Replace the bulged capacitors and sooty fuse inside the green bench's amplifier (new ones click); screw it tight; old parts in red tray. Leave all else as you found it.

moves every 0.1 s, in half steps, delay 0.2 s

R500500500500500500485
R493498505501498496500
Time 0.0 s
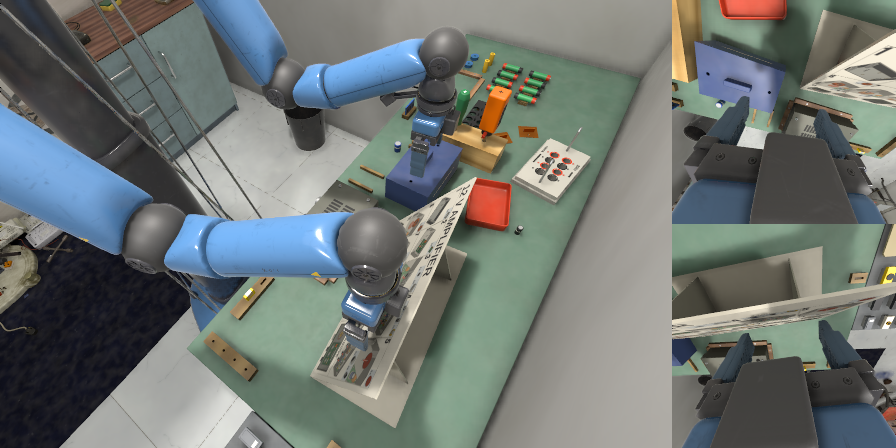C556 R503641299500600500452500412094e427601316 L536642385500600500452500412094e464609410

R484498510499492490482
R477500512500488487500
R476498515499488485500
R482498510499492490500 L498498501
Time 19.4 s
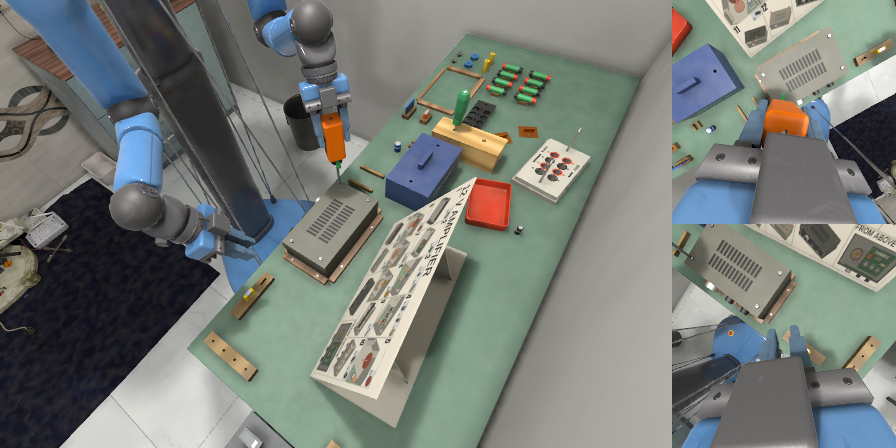C556 R442655340552585510517502401018e380615407 L487637395509593464403500475046e450616481

hold
hold
hold
hold
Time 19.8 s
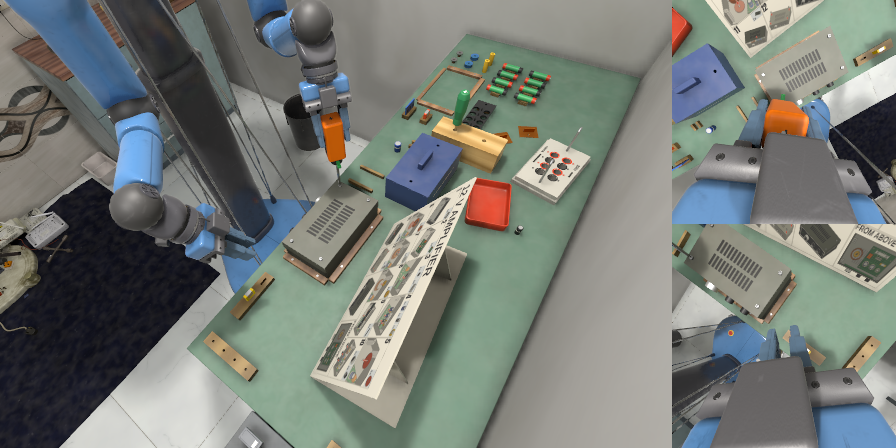C556 R442655340552585510517502401018e380615407 L487637395509593464403500475046e450616481

L502518499
hold
L502518499
hold
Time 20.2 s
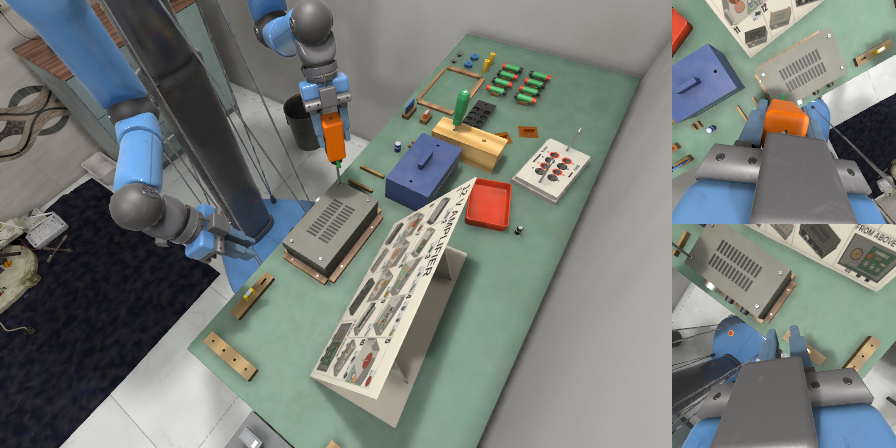C556 R442655340552585510517502401018e380615407 L487637395509593464403500475046e450616481

L502518499
hold
L502518499
hold
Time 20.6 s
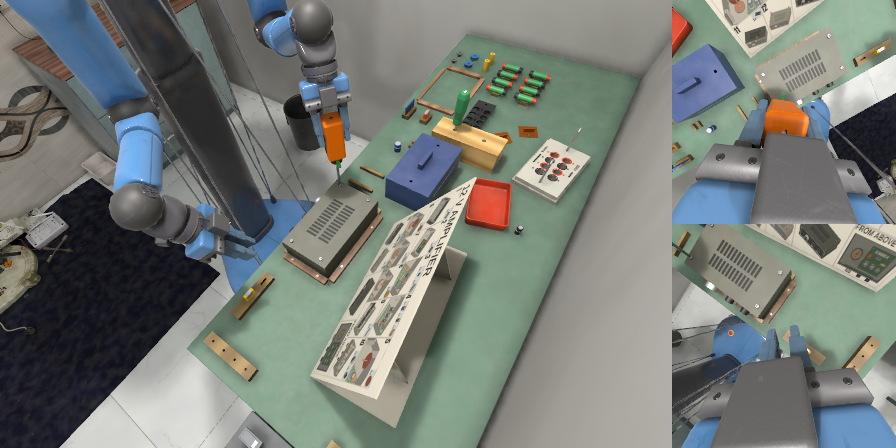C556 R442655340552585510517502401018e380615407 L487637395509593464403500475046e450616481

L502518499
hold
L502518499
hold
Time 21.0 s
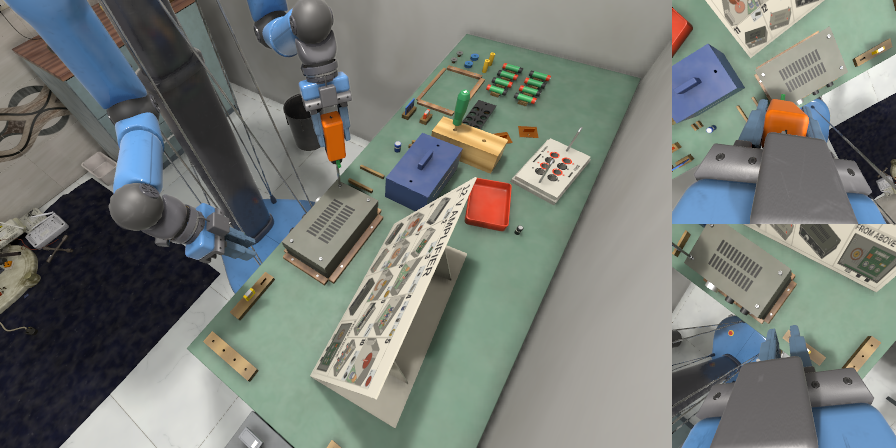C556 R442655340552585510517502401018e380615407 L487637395509593464403500475046e450616481

L502518499
hold
hold
hold
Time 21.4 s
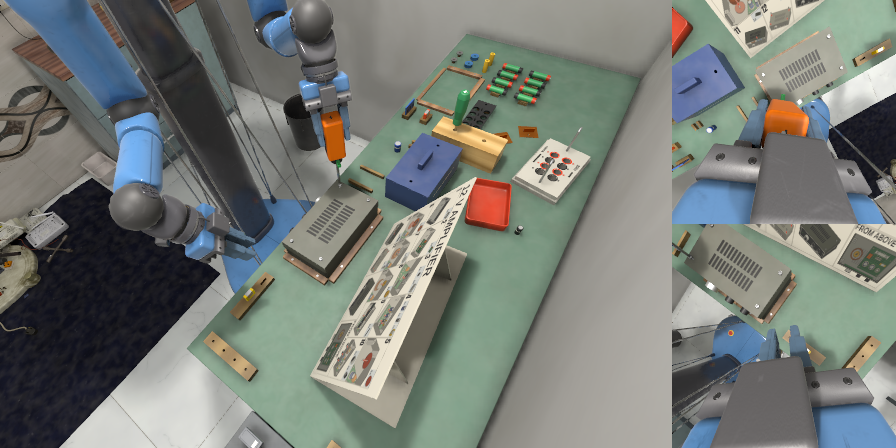C556 R442655340552585510517502401018e380615407 L487636395509593464403500475046e450616481

L500508500
L500500500
L502488499
L504478498
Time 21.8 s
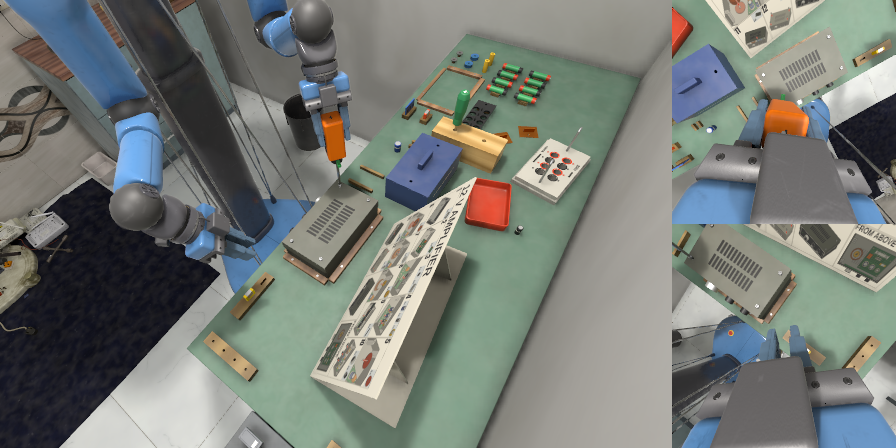C556 R442655340552585510517502401018e380615407 L487636395509593464403500475046e450616481

L512474492
L525480483
L546490467
L564500454
